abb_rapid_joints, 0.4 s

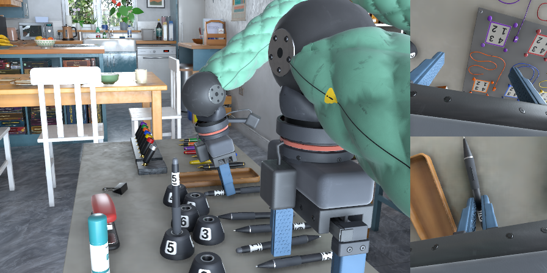R joints -34 125 13 110 119 -71 27, 628 -507 17, -26 1 -97, 4 100 0, 11. L joints 78 23 -64 107 84 -113 81, 693 -31 118, 0 0 -100, 0 100 0, 110. Torso joints 465. Camera 869 287 345, -22 -94 -25, -97 23 1
T_ROB_R: MoveAbsJ [-33.9,124.8,13.3,110.0,119.4,-71.1,27.3], vmax, fine, tool0;
T_ROB_R: g_MoveTo 10.8;
T_ROB_L: MoveAbsJ [77.7,22.8,-64.4,107.2,84.3,-112.8,80.6], vmax, fine, tool0;
T_ROB_L: g_MoveTo 110.0;
Set_torso [464.6];

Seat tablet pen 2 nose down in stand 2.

T_ROB_R: MoveAbsJ [-26.1,122.7,12.2,115.0,114.2,-66.9,32.0], vmax, fine, tool0;
T_ROB_R: g_MoveTo 0.0;
T_ROB_L: MoveAbsJ [77.7,22.8,-64.4,107.3,84.3,-112.8,80.7], vmax, fine, tool0;
